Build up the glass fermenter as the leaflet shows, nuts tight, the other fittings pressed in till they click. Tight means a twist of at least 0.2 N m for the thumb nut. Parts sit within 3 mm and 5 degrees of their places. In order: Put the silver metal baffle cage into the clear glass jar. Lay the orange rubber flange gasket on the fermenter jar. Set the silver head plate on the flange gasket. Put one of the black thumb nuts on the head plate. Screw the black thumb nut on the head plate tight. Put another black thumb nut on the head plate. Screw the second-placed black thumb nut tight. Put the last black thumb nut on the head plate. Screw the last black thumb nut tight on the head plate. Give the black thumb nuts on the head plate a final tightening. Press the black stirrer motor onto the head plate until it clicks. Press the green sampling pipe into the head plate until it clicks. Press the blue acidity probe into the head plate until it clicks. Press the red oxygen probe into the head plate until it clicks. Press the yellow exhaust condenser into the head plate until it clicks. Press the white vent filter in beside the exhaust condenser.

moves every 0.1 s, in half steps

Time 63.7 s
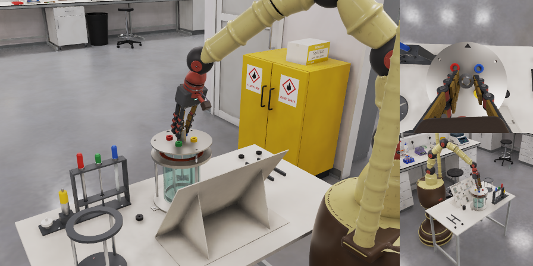C524 R485627551477593529577500564031e582508491

hold
R504490497
R504496497502500500500
R503498495
R503498495
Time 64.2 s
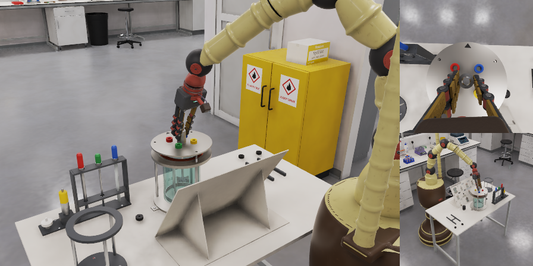C524 R485629551477593529577499564031e581508492

R504496497
R506498499
R504498499
R504498499
R504498497
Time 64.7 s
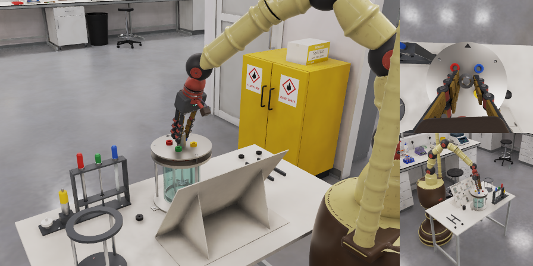C524 R485632551477593529577499564031e580509492

R506498497
R506498497
R504498497
R504498499
R504498499
